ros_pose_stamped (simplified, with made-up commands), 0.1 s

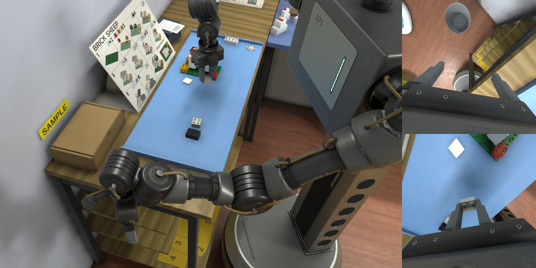R 332 -371 120, 0 0 -100, -92 -38 0, 30. L 638 162 111, 0 0 -100, 0 -100 0, 110. Base. Camera 562 614 927, -14 -65 -75, -98 18 3
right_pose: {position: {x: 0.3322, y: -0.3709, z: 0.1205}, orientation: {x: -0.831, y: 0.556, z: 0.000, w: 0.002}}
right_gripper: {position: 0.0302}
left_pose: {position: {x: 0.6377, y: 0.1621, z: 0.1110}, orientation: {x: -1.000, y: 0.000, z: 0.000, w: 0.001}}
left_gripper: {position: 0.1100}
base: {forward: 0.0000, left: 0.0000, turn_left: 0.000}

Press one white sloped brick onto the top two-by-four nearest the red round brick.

right_pose: {position: {x: 0.3241, y: -0.4077, z: 0.1281}, orientation: {x: -0.877, y: 0.480, z: 0.001, w: 0.002}}
right_gripper: {position: 0.0004}
left_pose: {position: {x: 0.6381, y: 0.1623, z: 0.1118}, orientation: {x: -1.000, y: 0.000, z: 0.000, w: 0.000}}
base: {forward: -0.0001, left: 0.0000, turn_left: 0.000}
